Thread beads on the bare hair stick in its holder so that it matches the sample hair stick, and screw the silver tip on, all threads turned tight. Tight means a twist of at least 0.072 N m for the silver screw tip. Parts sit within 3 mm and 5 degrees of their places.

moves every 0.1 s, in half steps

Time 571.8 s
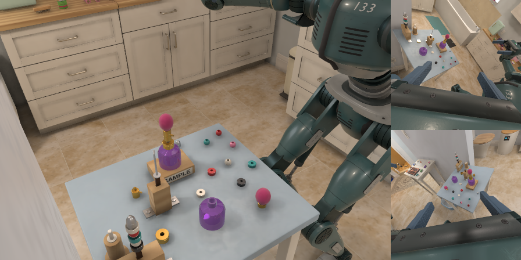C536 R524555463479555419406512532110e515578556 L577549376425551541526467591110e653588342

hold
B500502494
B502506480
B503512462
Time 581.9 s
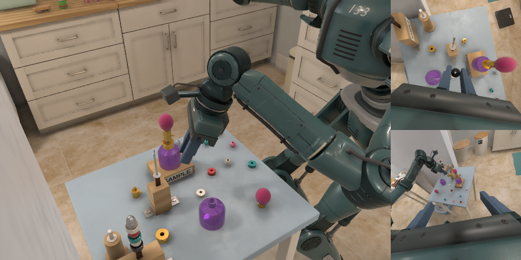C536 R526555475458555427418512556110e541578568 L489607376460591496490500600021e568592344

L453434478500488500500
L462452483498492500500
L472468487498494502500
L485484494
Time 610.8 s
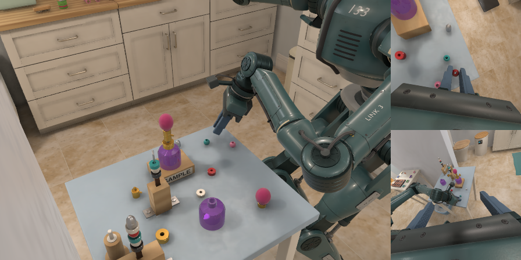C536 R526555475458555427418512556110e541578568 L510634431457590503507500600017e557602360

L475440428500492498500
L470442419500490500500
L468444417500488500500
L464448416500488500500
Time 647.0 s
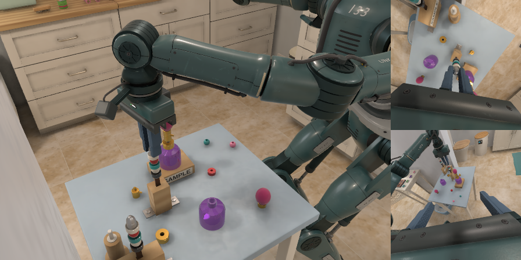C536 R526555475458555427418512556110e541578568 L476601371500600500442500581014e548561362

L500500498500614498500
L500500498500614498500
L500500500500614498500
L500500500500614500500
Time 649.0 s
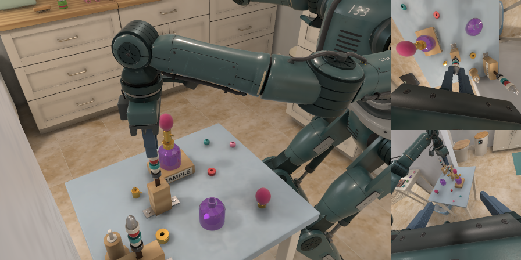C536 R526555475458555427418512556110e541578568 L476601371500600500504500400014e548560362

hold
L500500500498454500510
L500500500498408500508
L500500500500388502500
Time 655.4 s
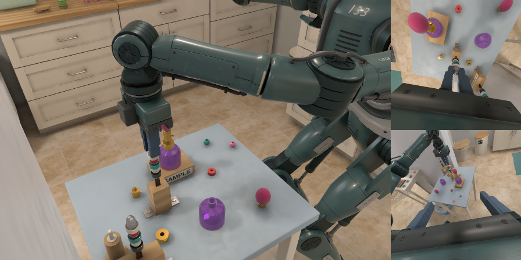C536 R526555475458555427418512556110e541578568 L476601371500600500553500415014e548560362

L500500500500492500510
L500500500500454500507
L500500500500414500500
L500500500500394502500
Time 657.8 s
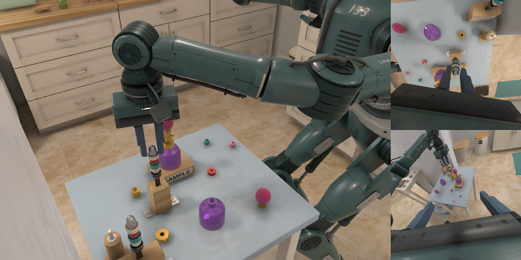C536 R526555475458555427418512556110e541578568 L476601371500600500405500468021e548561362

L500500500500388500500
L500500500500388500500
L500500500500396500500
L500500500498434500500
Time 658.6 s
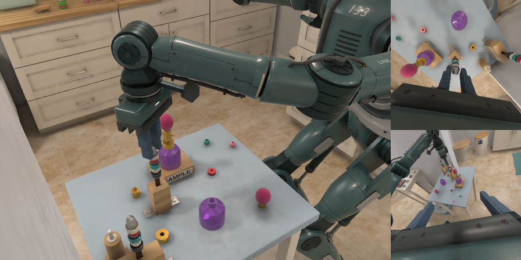C536 R526555475458555427418512556110e541578568 L476601371500600500458500409021e548561362

L500500500500546500493
L500500500500592500500
L500500500500612500494
L500500500502612498500
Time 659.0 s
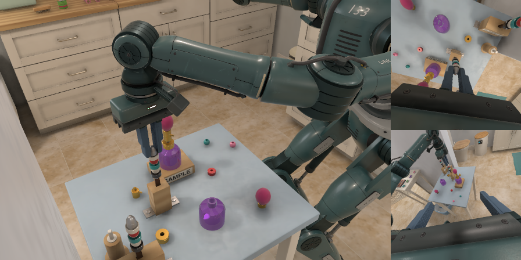C536 R526555475458555427418512556110e541578568 L476601371500600500413500451014e548561362

L500500500500612498495
L500500500500612500500
L500500500500612500500
L500500500500612498500
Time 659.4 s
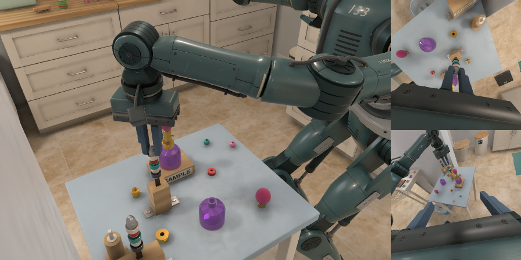C536 R526555475458555427418512556110e541578568 L476601371500600500405500530014e548561362

L500500500500612498500
L500500500500612498500
L500500498500612498500
L500500498500612498500
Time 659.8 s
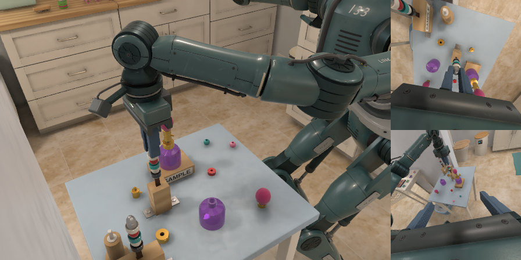C536 R526555475458555427418512556110e541578568 L476601371500600500457500590014e548561362

L500500500502612498500
L500500500502612500500
L500500500500612500500
L500500500500614500500
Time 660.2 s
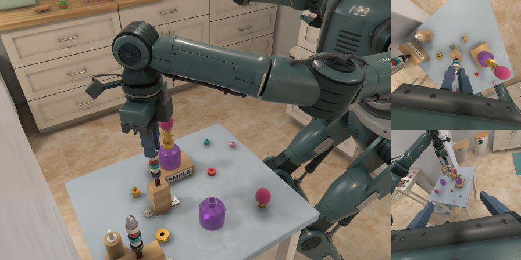C536 R526555475458555427418512556110e541578568 L476601371500600500536500593014e548561362

L500500500500612498500
L500500500500612498500
L500500500500612500500
L500500500502612500500
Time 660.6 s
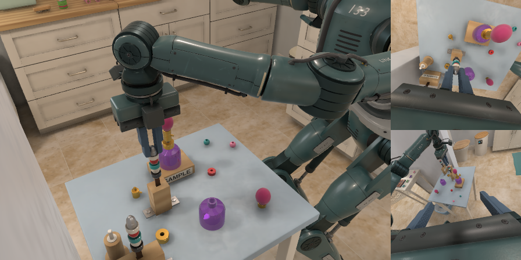C536 R526555475458555427418512556110e541578568 L476601371500600500593500537014e549560362

L500500500502612498500
L500500500500614498500
L500500500500614500500
L500500500500610500500
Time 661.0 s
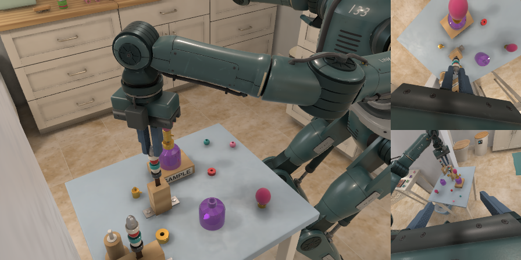C536 R526555475458555427418512556110e541578568 L476601371500600500591500458014e549560362

L500500500500594498500
L500500500500578498500
L500500500500558500500
L500500500500540500500
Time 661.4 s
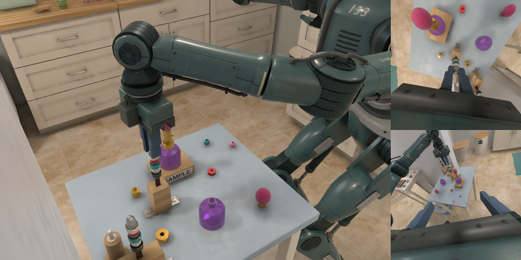C536 R526555475458555427418512556110e541578568 L476601371500600500558500419014e549560362

L500500500500520500500
hold
hold
L500500500500530500500
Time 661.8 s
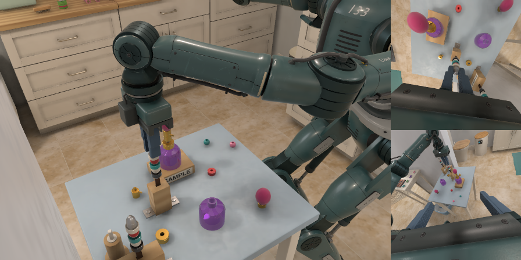C536 R526555475458555427418512556110e541578568 L476601371500600500552500415014e549560362

L500500500500554498500
L500500500500542498500
hold
hold
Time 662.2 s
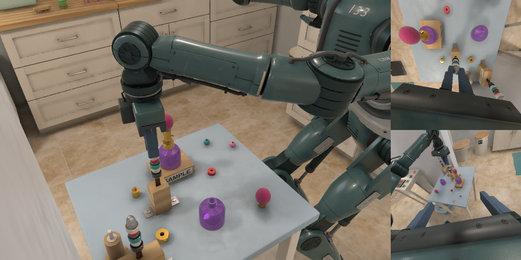C536 R526555475458555427418512556110e541578568 L476601371500600500530500405014e548560362

hold
L500498500500500500540
L500496500500500500540
L500492500500502500540
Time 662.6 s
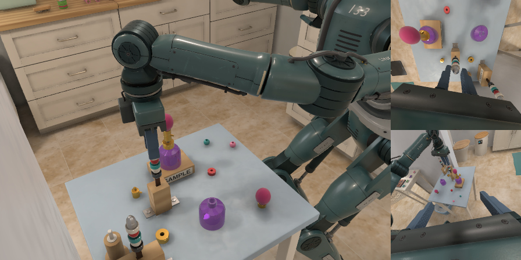C536 R526555475458555427418512556110e541578568 L476600371500600500530500405029e548560362

L500492500
L502488502
L506482503
L517470504
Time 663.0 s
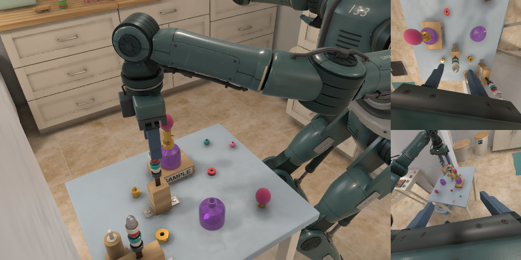C536 R526555475458555427418512556110e541578568 L477597371500600500530500404055e549559362

L525456507
L535442510
L544438511
L545444509500498500500e531470470
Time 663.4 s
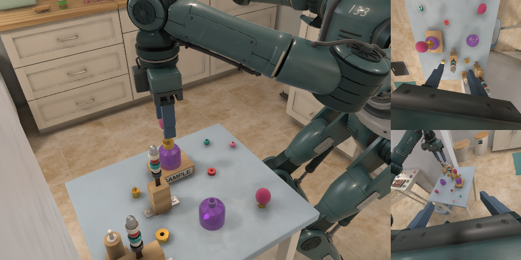C536 R526555475458555427418512556110e541578568 L485585373500600500530500404055e553554357

L541456507e529466474
L529470505e520472485
L518482502e517484490
Le509492495
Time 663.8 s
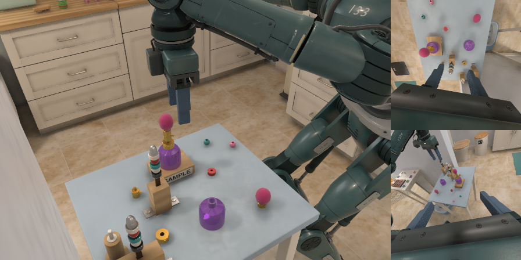C536 R526555475458555427418512556110e541579568 L490580374500600500530500405055e558549353

L502498500
hold
hold
hold
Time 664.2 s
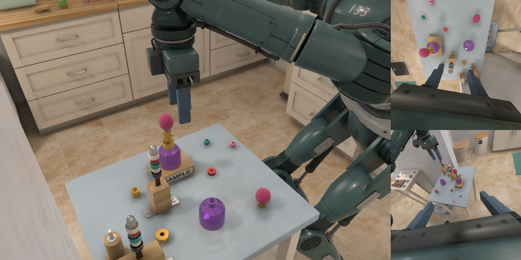C536 R526555475458555427418512556110e541578568 L490580374500600500530500405055e558548353

hold
hold
hold
hold
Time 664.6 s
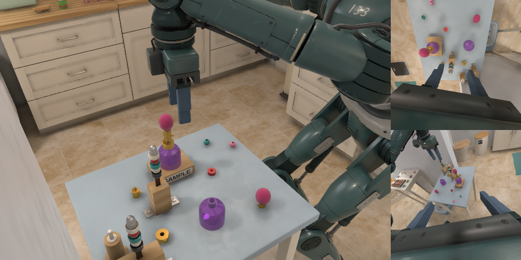C536 R526555475458555427418512556110e541578568 L490580374500600500530500405055e558548353

hold
hold
hold
hold
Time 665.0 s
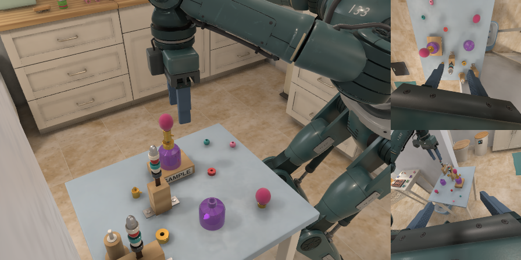C536 R526555475458555427418512556110e541578568 L490580374500600500530500405055e558548353

done
